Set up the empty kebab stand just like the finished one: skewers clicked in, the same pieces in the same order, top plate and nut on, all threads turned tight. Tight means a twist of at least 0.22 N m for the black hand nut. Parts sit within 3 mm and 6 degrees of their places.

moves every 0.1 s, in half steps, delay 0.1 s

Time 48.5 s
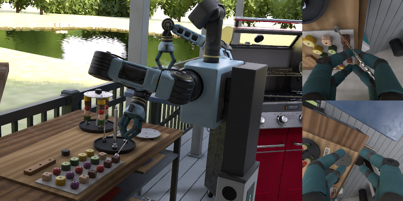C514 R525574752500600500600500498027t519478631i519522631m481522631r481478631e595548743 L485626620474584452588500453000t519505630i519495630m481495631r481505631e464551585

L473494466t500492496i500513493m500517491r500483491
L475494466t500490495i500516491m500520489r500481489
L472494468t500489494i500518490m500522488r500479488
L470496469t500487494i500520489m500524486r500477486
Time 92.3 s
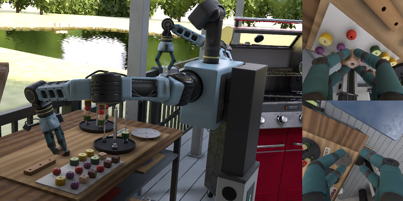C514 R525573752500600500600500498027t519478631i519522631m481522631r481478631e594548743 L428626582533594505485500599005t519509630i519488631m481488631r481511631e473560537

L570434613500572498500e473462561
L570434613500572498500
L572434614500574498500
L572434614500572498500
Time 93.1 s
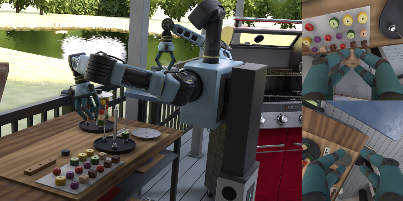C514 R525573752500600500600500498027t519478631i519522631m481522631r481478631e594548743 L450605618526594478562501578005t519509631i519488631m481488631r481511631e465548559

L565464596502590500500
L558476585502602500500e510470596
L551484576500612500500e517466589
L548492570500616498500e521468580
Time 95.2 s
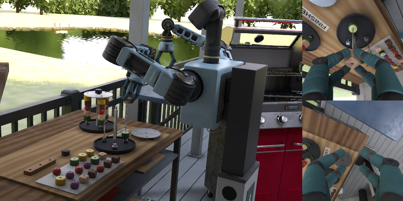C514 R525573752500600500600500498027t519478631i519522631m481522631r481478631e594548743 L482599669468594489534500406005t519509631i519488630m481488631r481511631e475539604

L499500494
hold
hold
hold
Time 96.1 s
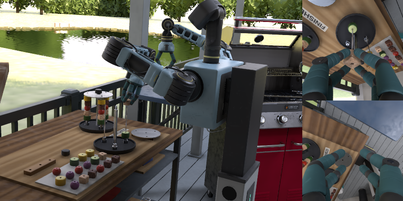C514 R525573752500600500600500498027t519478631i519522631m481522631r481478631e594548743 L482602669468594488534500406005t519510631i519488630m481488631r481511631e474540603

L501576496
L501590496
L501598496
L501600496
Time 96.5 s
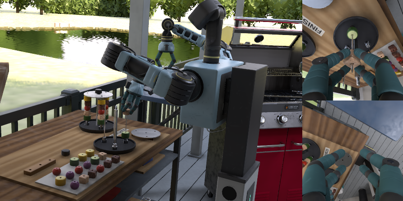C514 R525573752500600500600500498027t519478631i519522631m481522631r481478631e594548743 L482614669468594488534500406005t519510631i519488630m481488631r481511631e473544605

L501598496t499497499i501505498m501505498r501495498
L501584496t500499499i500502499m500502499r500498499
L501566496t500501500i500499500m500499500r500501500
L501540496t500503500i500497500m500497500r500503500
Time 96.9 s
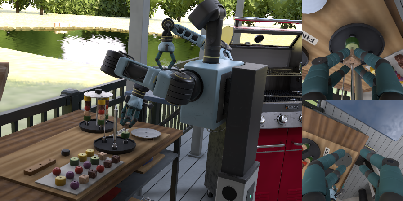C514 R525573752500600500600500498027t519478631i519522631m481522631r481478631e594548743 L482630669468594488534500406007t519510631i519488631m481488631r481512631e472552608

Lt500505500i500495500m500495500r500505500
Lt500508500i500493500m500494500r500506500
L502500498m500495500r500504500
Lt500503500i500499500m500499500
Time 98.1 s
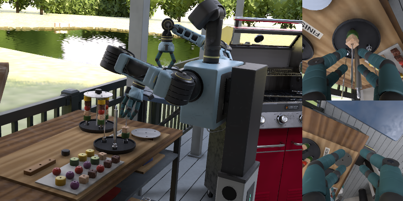C514 R525573752500600500600500498027t519478631i519522631m481522631r481478631e594548743 L482615669468594489534501406020t519518631i519482631m481482631r481518631e472547605

L473396453500480498500e495452449
L453430422503466496500
L437464396503454494500
L428486382505448495500
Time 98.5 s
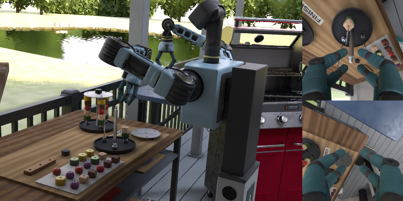C514 R525573752500600499600500498027t519478631i519522631m481522631r481478631e594548743 L477599662471595487544501410019t519518631i519483631m481483631r481517631e472539598

L425498376505446493500
L425502376505446495500
L425504376505444495500e491516383
L425506376503444494500e499518387
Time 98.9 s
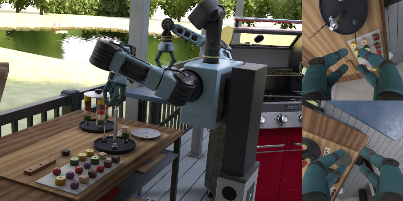C514 R525573752500600500600500498027t519478631i519522631m481522631r481478631e594548743 L465598642479596483568502427019t519518631i519483631m481483631r481517631e467540578

L425512376503444492500e506522390
L425522376503450494500
L427536378503460496500
L430550383502474498500
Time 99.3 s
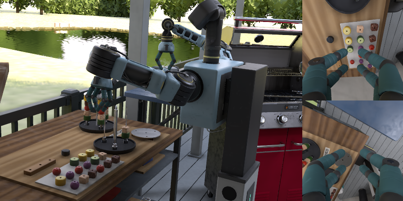C514 R525573752500600500600500498027t519478631i519522631m481522631r481478631e595548743 L452600623488597480587500450019t519518631i519483631m481483631r481517631e467544560

L435566389
L439578394
L440584398
L442586398
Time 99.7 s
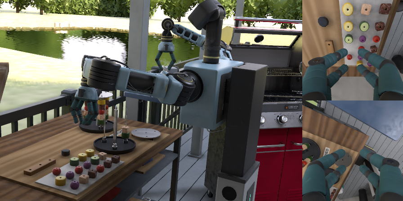C514 R525573752500600500600500498027t519478631i519522631m481522631r481478631e594549743 L441611606491598481591500458019t519518631i519483631m481483631r481517631e470551545

L442586400e523536451
L444586401e522530459
L446586403
L450576412
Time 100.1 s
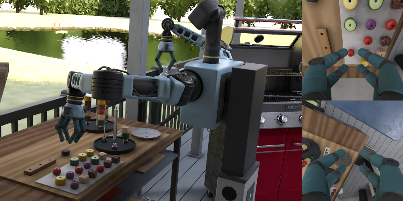C514 R525573752500600500600500498027t519478631i519522631m481522631r481478631e594548743 L432624590491598480591500458019t519518631i519483631m481483631r481517631e474557536

L460562427
L473542450
L486524472
L496510487
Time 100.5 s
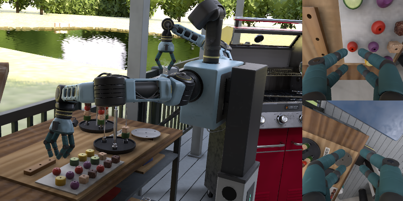C514 R525573752500600500600500498027t519478631i519522631m481522631r481478631e594548743 L425634579491598480591500458019t519518631i519483631m481483631r481517631e476561532

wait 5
L502498500
hold
hold
L502518500
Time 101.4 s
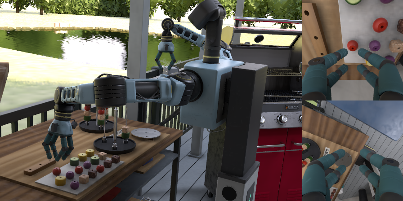C514 R525573752500600500600500498027t519478631i519522631m481522631r481478631e594548743 L424635579490597480591500458019t519518631i519483631m481483631r481517631e476562532

L502536500
L502554498
L502560498t500495500i500504500m500504500r500495500
L502558498500500500500
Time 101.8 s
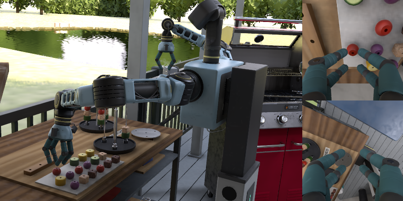C514 R525573752500600500600500498027t519478631i519522631m481522631r481478631e594548743 L424641579490597480591500458018t519517631i519483631m481483631r481517631e475562533

L502548500t500495500m500504500r500495500
L502530500t500495500i500504500m500504500r500495500
Lt500495500i500504500m500504500r500495500
L502504498t500495500m500504500r500495500
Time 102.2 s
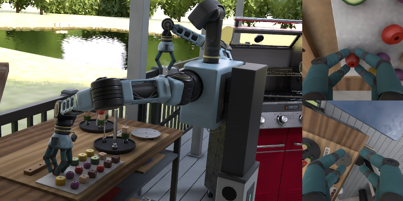C514 R525573752500600500600500498027t519478631i519522631m481522631r481478631e594548743 L424648579491597479591500458007t519511631i519488631m481488631r481511631e474564535

Lt500495500i500504500m500504500r500494500
Lt499495500i500505500m500505500
Lm500505500
Li500506500m500506500
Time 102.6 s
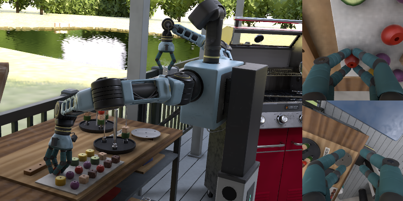C514 R525573752500600500600500498027t519478631i519522631m481522631r481478631e594548743 L425648579490597480591500457001t519507632i519490632m481490632r481508632e474565535

Lt500496498i500504498m500505498r500494498
L500486498t500494498i500507497m500507497r500492497
L502458498t500495498i500506497
L509426509t500495498m500507497r500492497
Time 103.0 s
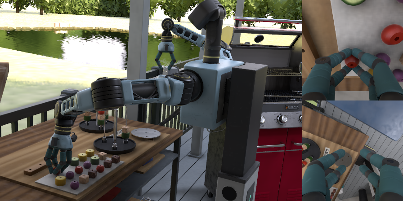C514 R525573752500600500600500498027t519478631i519522631m481522631r481478631e594548743 L425648579491597480591500457000t519505632i519491632m481492632r481506632e474565535

L519402525t500496498m500506497r500493497e505472497
L531394549
L544396569
L554402587
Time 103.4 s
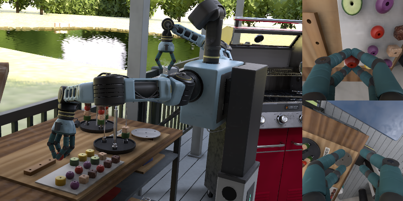C514 R525573752500600500600500498027t519478631i519522631m481522631r481478631e594548743 L427633583490597480590501457000t519504631i519492631m481492632r481506632e475561533

L559404594
L563406596
L563404596
L564408598e474452567
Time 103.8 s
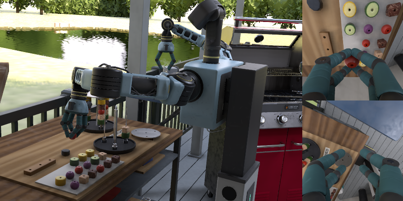C514 R525573752500600500600500498027t519478631i519522631m481522631r481478631e594548743 L437617598490597480591501457000t519504631i519492631m481492632r481505632e473556538

L566410601e475448575
L567420605e477448586
L570432612e478454594
L574450616e481460604
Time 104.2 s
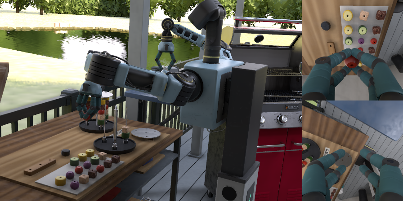C514 R525573752500600500600500498027t519478631i519522631m481522631r481478631e594548743 L447603615490597479591500458000t519504631i519492631m481492632r481505632e469548549

L577468621e485466613
L579482623e490472620
L581494625e498480625
L581498625
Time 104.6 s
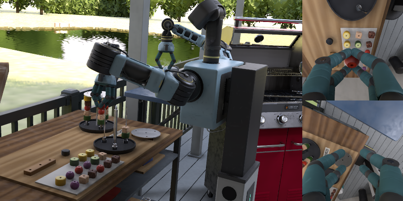C514 R525573752500600500600500498027t519478631i519522631m481522631r481478631e594548743 L459598634490597479591500458000t519504631i519492631m481492632r481505632e466542566

L581502625
L581504625
L579508623
L573512608
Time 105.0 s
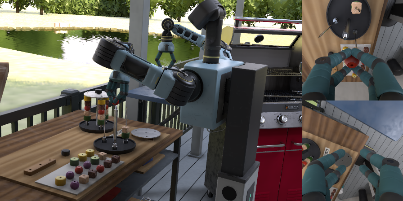C514 R525573752500600500600500498027t519478631i519522631m481522631r481478631e594548743 L472598654490597479591500458000t519504631i519492631m481492632r481505632e468540587

L560514588
L542512561
hold
L510502512
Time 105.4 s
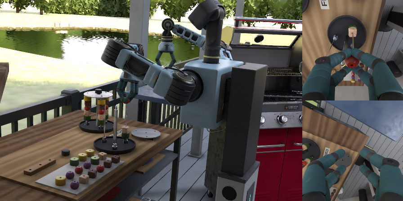C514 R525573752500600500600500498027t519478631i519522631m481522631r481478631e594548743 L481600668490597479591500458000t519504631i519492631m481492632r481505632e473541603

hold
hold
hold
L502504498
L502510498
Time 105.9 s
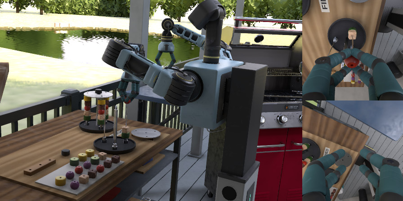C514 R525573752500600500600500498027t519478631i519522631m481522631r481478631e594548743 L482600669490597480591500458000t519504631i519492631m481492632r481505632e474542605

L501526496e499506504
L501542496498500502500
L501564496492500503500
L502582498487500506500
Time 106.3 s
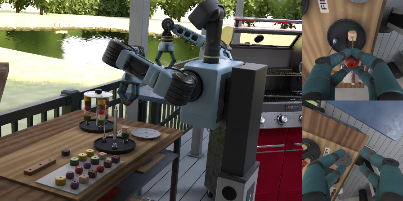C514 R525573752500600500600500498027t519478631i519522631m481522631r481478631e594548743 L482603670490597479591500458000t519504631i519492631m481492632r481505632e474543605

L502594500483500508500
L502598500485500508500
L502588500t499501499i500502499m500503498r500498498
L502572498495500503500t499508500i500495500m500497499r500505499
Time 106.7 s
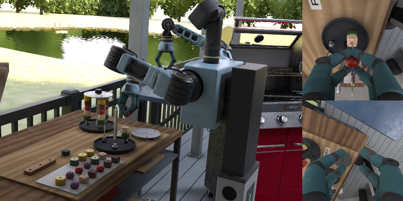C514 R525573752500600500600500498027t519478631i519522631m481522631r481478631e594548743 L482618669487595471591499458000t519503631i519493631m481492631r481506632e476549612

L502546498t499512501i500491501m500492500r500510500
Lt500512501i500490501m500491500r500510500
Lt500509500i500492500m500492500r500510499
Lt500504500i500497500m500497500r500505499
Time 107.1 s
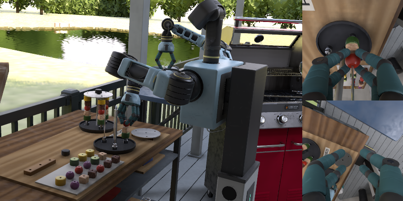C514 R525573752500600500600500498027t519478631i519522631m481522631r481478631e594548743 L482627670486594469591500458012t518514631i519486631m481486631r481513632e476554614

L501500496t500501500r500501500
Lt500499500
hold
L501498496t500499500
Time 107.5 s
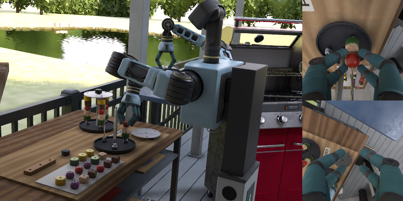C514 R525573752500600500600500498027t519478631i519522631m481522631r481478631e594548743 L482627670486594469591500458019t519518631i519483631m481483631r481517631e476554614

L499498494
hold
hold
hold
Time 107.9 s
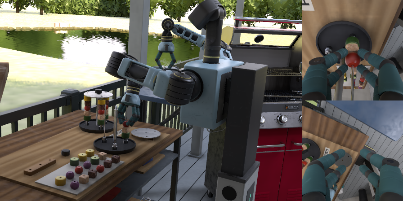C514 R525573752500600500600500498027t519478631i519522631m481522631r481478631e594548743 L482627669486594469591500458018t519517631i519483631m481483631r481517631e476554614

hold
L500470498
L502440498
L500402498
L501380494t500502500i500498500m500498500r500502500
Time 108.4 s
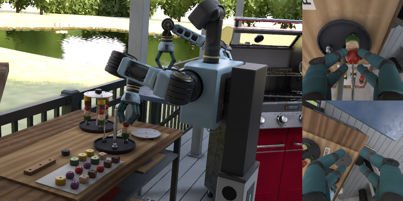C514 R525573752500600500600500498027t519478631i519522631m481522631r481478631e594548743 L482624669486594469591500458018t519517631i519483631m481483631r481517631e476552613

L499370482500502500500e506436475
L495376463e500436462
L489412426500506500500e482446431
L484450392498508500500
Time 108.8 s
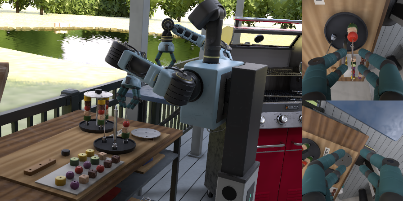C514 R525573752500600500600500498027t519478631i519522631m481522631r481478631e594548743 L481604668485594470590500457021t519519631i519482631m481481631r481519631e476543609

L479484368498510500500
L477498357498510500500
L477502355498512500500
L477504355498512500500
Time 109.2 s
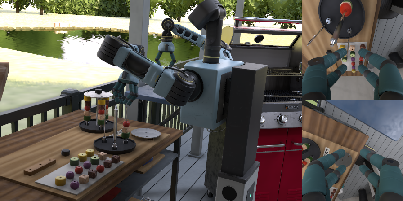C514 R525573752500600500600500498027t519478631i519522631m481522631r481478631e594548743 L478598649483594471588501452022t519519631i519481631m481481631r481519631e470538591

L479510357498512500500e491510359
L478522359498510500500e500520361
L481546370498508500500e505532373
L483572384498506500500
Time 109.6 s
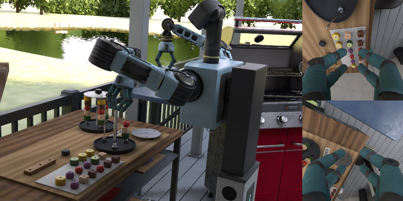C514 R525573752500600499600500498027t519478631i519522631m481522631r481478631e595548743 L473600627481594472584501446022t519519631i519481631m481481631r481519631e467539568

L486598405
L491616426
L492624442
L495622453
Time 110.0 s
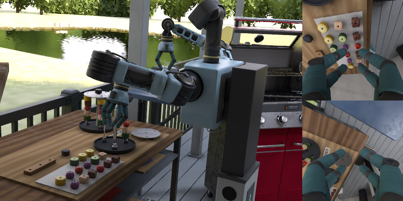C514 R525573752500600500600500498027t519478631i519522631m481522631r481478631e594548743 L470613610481594472583501444022t519519631i519481631m481481631r481519631e468547552

L498604461
L498580469e500528486
L501548480
hold
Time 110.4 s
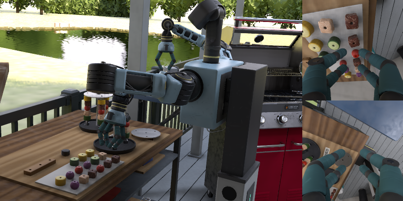C514 R525573752500600500600500498027t519478631i519522631m481522631r481478631e594548743 L469631604481594471583500444022t519519631i519481631m481481631r481519631e468556548

hold
hold
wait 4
L502498500
hold
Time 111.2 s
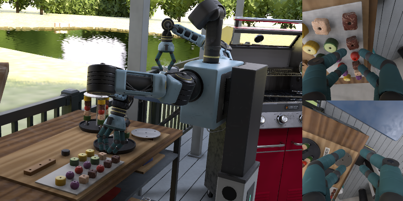C514 R525573752500600500600500498027t519478631i519522631m481522631r481478631e594548743 L469634603481594472583500444022t519519631i519481631m481481631r481519631e468556547

hold
hold
L500500498500484500500
L500500498500464500500
L498500498500444500500
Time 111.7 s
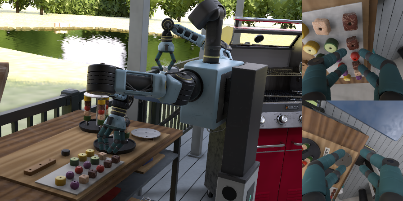C514 R525573752500600500600500498027t519478631i519522631m481522631r481478631e594548743 L469634603481594471584500445022t519519631i519481631m481481631r481519631e468556548

L498500500500430500500
L498500500500422500500
L498500500500418500500
L498500498500418500500
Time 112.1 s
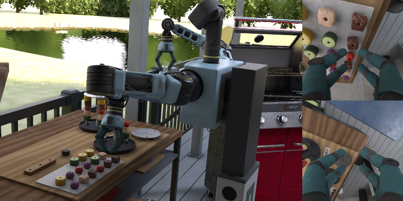C514 R525573752500600500600500498027t519478631i519522631m481522631r481478631e594548743 L469634603492594467598500478022t519519631i519481631m481481631r481519631e467557549

L498500498500418500500e501502494
L499498496500418500500
L498498498500418500500
L498500498500418500500
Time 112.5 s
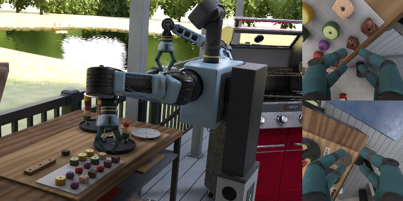C514 R525573752500600500600500498027t519478631i519522631m481522631r481478631e595548743 L469634603508594467597500525022t519519631i519481631m481481631r481519631e467558549

L498500498500418500500
L499500496500418500500
L499500496500418500500
L499500496500418500500e517500466
